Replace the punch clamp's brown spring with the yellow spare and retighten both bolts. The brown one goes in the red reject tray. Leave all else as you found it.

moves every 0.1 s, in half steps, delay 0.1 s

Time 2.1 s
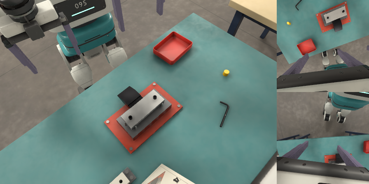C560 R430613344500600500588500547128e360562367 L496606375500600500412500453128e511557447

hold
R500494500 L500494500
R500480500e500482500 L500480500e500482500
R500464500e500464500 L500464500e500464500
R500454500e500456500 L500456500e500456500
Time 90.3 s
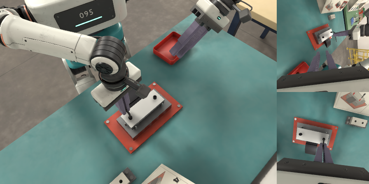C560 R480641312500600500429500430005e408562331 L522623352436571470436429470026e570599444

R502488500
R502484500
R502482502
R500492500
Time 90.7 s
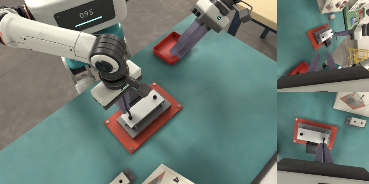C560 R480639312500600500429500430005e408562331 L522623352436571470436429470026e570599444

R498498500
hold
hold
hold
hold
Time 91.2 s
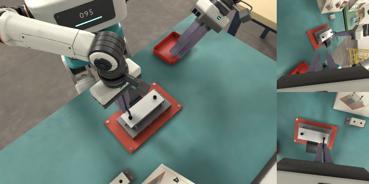C560 R480638313500600500429500430005e408561331 L522623352436571470436429470026e570599444

Re494510489
Re489526473
Re488538466
Re490542465
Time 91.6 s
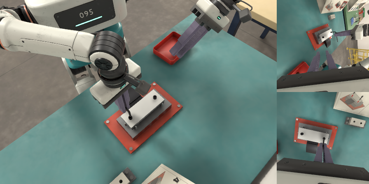C560 R480638313500600500429500430005e407564329 L522623352436571470436429470026e570599444

Re493542469
Re495544470
R502500500500496500500e499544474
R507498503502484502500e512532486
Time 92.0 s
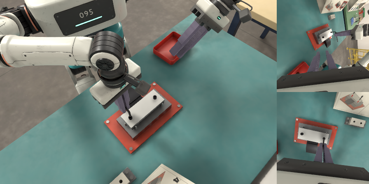C560 R480638313500600500429500430005e405573322 L522623352436571470436429470026e570599444

R513496506503466506500
R522494512504438510500
R531492517506412513500
R538492518505398515500
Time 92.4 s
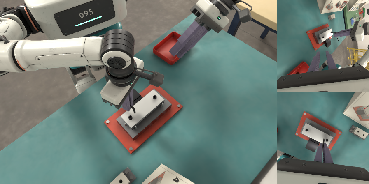C560 R484637314494600502458500409005e411578321 L522623352436571470436429470026e570599444

R540492517501394516500
R541490515497390517500
R543490513495390517500
R542490511491390516500
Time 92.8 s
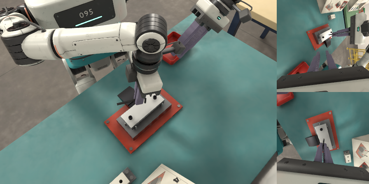C560 R492635318483598493536500407005e429580330 L522623352436571470436429470026e570599444

R542490509488394512500
R540494507489410508500e512504512
R532502507491430506500e504506501
R519510503494458503500
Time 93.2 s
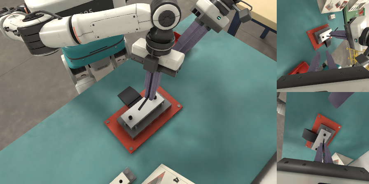C560 R501633320486595473589500454005e436580337 L522623352436571470436429470026e570599444

R508508501498484500500
R502506500500496500500
R500502500
hold
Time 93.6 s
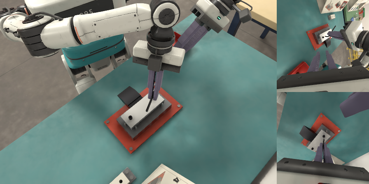C560 R503635320489595470594500467005e436581337 L522623352436571470436429470026e570599444

hold
hold
hold
R500502500
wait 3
R502500502500490502500
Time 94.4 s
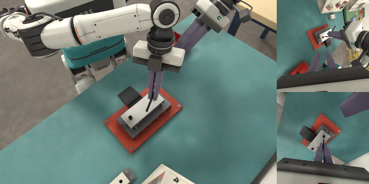C560 R503635320489595470594500466005e436581337 L522623352436571470436429470026e570599444

R504500501500474502500
R510498498500454500500
R514498498500438500500
R514498500500428502500
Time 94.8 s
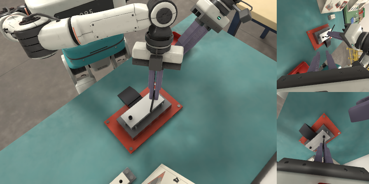C560 R504635320494595468599501485005e433580335 L522623352436571470436429470026e570599444

R516500501500426502500
R516500501500426502500
R515500504500432502500
R511498502500448500500
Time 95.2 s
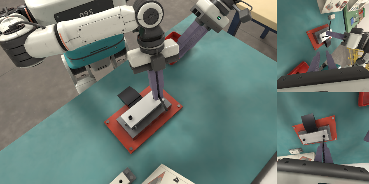C560 R507635320511595470592502539005e427581328 L522623352436571470436429470026e570599444

R506498501500466500500
R502500502500484500500
hold
hold
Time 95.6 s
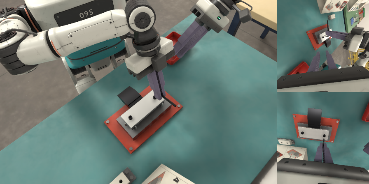C560 R509635320519595474578502563005e423582325 L522623352436571470436429470026e570599444

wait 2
R498506502498498500500
R497514505498496500500
R497516505
R496514503
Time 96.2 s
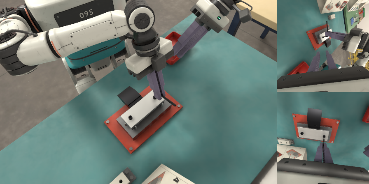C560 R509636321519594473577503564005e423583325 L522623352436571470436429470026e570599444

R498510502
R498506502
R498506502
R497506505
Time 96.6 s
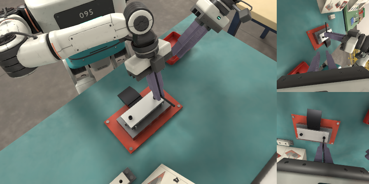C560 R508638322519594473577503564005e422584324 L522623352436571470436429470026e570599444

hold
R498504502503500504500
R502504498512498510500
R504508497519496517500
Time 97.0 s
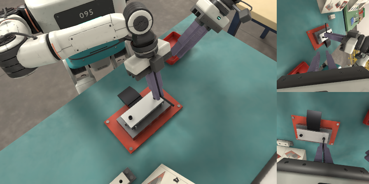C560 R508638322518595474577503564005e422584324 L522623352436571470436429470026e570599444

R503510495521496519500
R504510497520496519500
R502508498512500512500
R500506498505508503500
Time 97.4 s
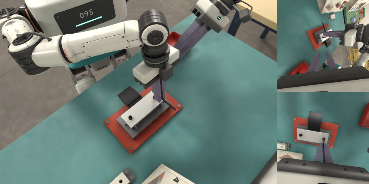C560 R509640321505599490574503567005e431587329 L522623352436571470436429470026e570599444

R497504496500516500500
R495504497498526500500
R493504495498542500500
R489502494500550500500
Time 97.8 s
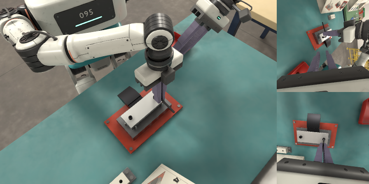C560 R508640321503600491581503558005e433587330 L522623352436571470436429470026e570599444

R491502495500536500500
hold
hold
R498502498498506500510
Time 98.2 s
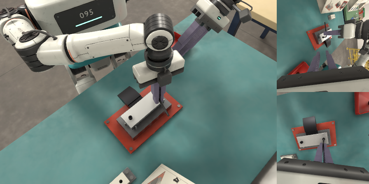C560 R507640320501600491592502539005e432587330 L522623352436571470436429470026e570599444

R498502498498506500506
hold
hold
R500502498502502502500
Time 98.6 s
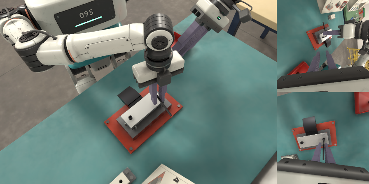C560 R507641320501600491593503537011e432587330 L522623352436571470436429470026e570599444

R499502496511504502500
R501502494518508501500
R498502486514522500500
R492500479504536501500
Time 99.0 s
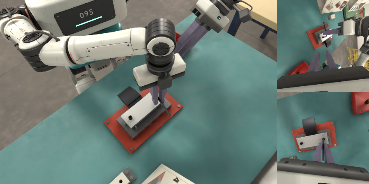C560 R507641320500600498594501534012e434589331 L522623352436571470436429470026e570599444

R484500468498550502500
R474500458496560503500
R461500452496566503500
R454500459498570502507
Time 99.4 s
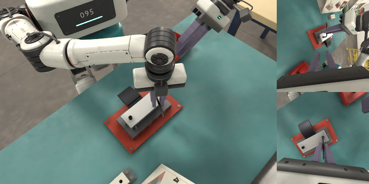C560 R506641316500600501600499503014e434589331 L522623352436571470436429470026e570599444

R442500471498576502500
R437500487499580504500
R438500507501582504500
R443500524501582504500
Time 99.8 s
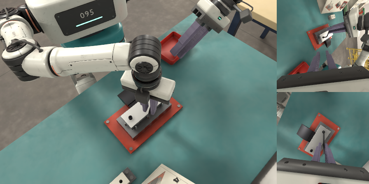C560 R499641312502600500588498452015e424588324 L523623352436571470436429470026e570599444

R447500536501580506500e459480485
R455500542503578508500
R460500548505574507500
R466500553505568505500
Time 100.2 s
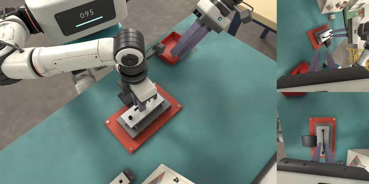C560 R492641316502600498547497412017e415584320 L523623352436571470436429470026e570599444

R473500555505564505500
R478500559507558505500
R484500560507552505490
R488500559507546505500
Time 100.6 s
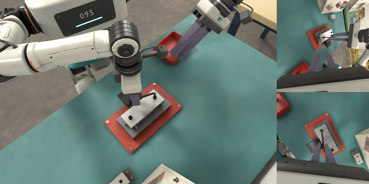C560 R489641322502600497501497400018e413582320 L522623351436571470436429470026e570599443

R490500559509540505500
R494500560509534503500
R496500560509530503500
R500500559509526503497
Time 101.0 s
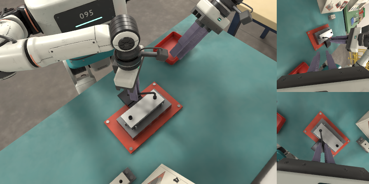C560 R488641326501600496471497404013e413579321 L522623351436571470436429470026e570599443

R501500555511516502500
R500500549511506502500
hold
hold
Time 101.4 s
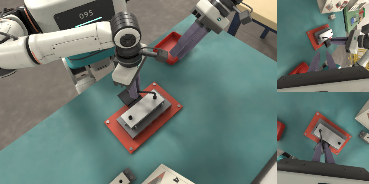C560 R488641327500600496459497409015e414579322 L522623351436571470436429470026e570599443

R499500543508500501494
hold
hold
hold
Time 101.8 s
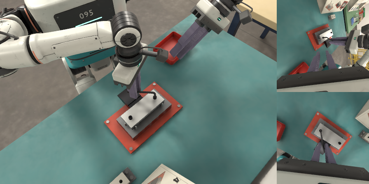C560 R489641328500600496459497409018e414578322 L522623351436571470436429470026e570599444

R499500543508500501504
hold
R499500543509500503490
hold
hold
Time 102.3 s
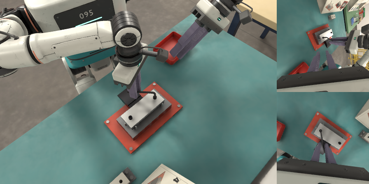C560 R489641328500600496459496409018e414578322 L522623351436571470436429470026e570599444

R499498543510498500500
hold
R501500542508494501504
R497500529508472501500
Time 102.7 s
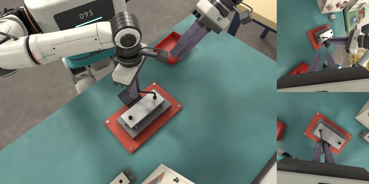C560 R488641328500600497460497409013e414579322 L522623351436571470436429470026e570599444

R495500515508452501500
R503500506509456503500
R517498491504468501500
R532500488502476500500
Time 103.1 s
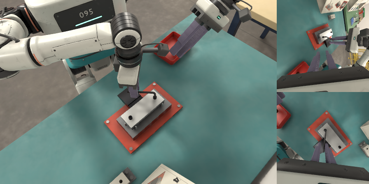C560 R489641328499600500487499401017e414581321 L522623352436571470436429470026e570599444

R539502491502482500500
R540500495500488500500
R534500496500494500500
R522500498
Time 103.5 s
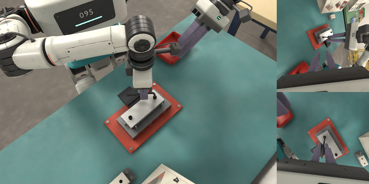C560 R497641326499600500500500400017e422583324 L522623352436571470436429470026e570599444

R510500498500500498483
hold
hold
hold
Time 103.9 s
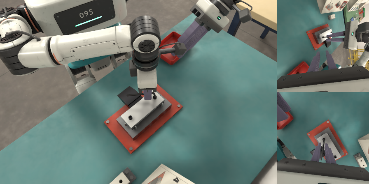C560 R499641326500600500500500400008e424583326 L522623352436571470436429470026e570599444

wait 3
R500498502
R500494502
R500488502
R500484502
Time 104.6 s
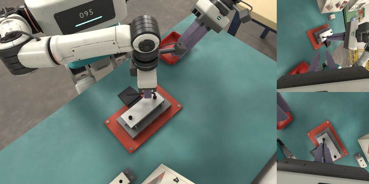C560 R499641326500600500500500400005e424583326 L522623352436571470436429470026e570599444

R500486500
R500492498
hold
hold
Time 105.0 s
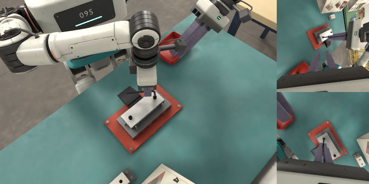C560 R499638326500600501500501400005e424582326 L522623352436571470436429470026e570599444

hold
R492498499506512501500 L487500494
R482494499516528501500 L471500487
R469490497532550496500 L449500476
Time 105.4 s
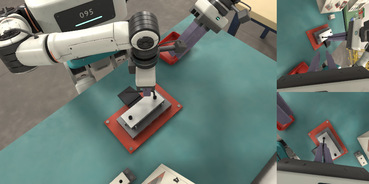C560 R498638326500600504493504400005e424582326 L520623351436571470436429470026e570599443

R459486497545566492500e423518453 L433500467
R456484493554576483500 L421502463
R458484493556580474500 L416500462
R462482490551578467500 L416500460e490474443
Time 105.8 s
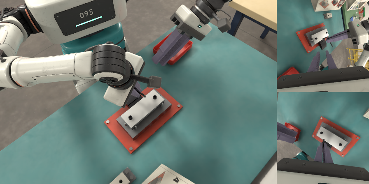C560 R490635325519593533449538423005e408586317 L505623344436571470436430470026e569597435

R467482487543572464500 L418500459
R476484488529554471500 L421500463
R484488493519534479500 L425500466
R493494497508516490500 L445500475
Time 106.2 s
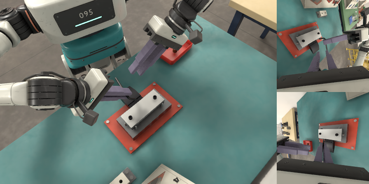C560 R483631322557573538435568466005e375597310 L487623336436571470436430470026e567591422

L465500484
R500500500500500500500 L484500493
hold
hold
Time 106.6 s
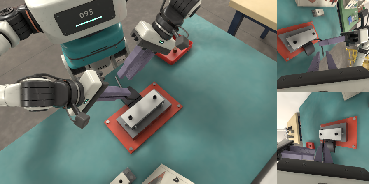C560 R483631322560571537436571470005e370599311 L481623333436571470436429470026e564589415

hold
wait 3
L498504498
L495508495498500502500
L490514492
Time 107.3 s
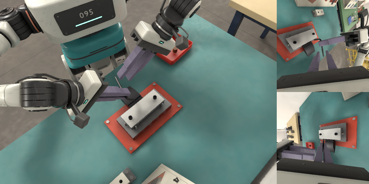C560 R482631322560571537436571470005e370599311 L480624333436571470436429470026e564589415

L488518492498502502500e497498492
L484520493e496500489
L484516493
L489512494
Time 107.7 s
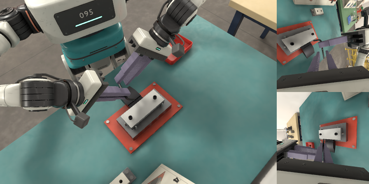C560 R482631322560571537436571470005e370599311 L478628331435569470437428471026e564590413

L493508495
hold
hold
L500500500500500500474
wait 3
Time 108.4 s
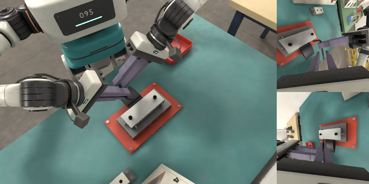C560 R482631322560571537436571470005e370599311 L476629330435569470437428471026e564591411

hold
hold
hold
hold
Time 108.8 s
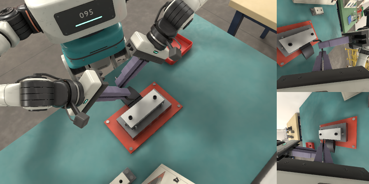C560 R482631322560571537436571470005e369599311 L476629330435569470437428471006e563591411

R500500500500500500521
hold
hold
hold
hold
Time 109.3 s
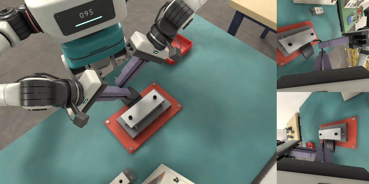C560 R482631322561571537436571470015e369599311 L476629330435569470437428471006e563591411

hold
R498496498
R493492495
R484484491
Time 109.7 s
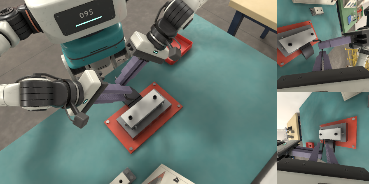C560 R482630322560571537436571470026e369599311 L476629330435569470437428471006e563591411

R473476484
R457474477500500500507
R440482470
R424490462500500500515 L510502496502494498500
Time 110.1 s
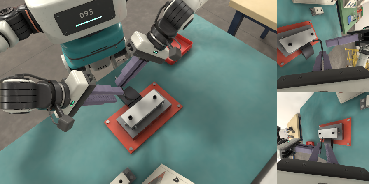C560 R475626318560571537436571470026e365598312 L476629330435569470437428471006e563591411

R414496458 L525504492505482493500
R410498459502498502509e443504522 L552506483510464486500
R407500457 L583512475516446477500
R410500459500500502507 L605514472524432474500e478436512
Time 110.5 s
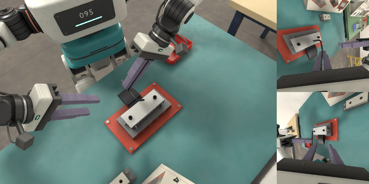C560 R456625309561570537436571471050e353600316 L484630327447576462439435455006e563587414

R414500460 L615516470530424473500e469432497
R427500466500500500503 L619514471534422476500e461438476
R449502476 L620514475537420481500e456450459
R473502486 L616514478540420487500e454464447
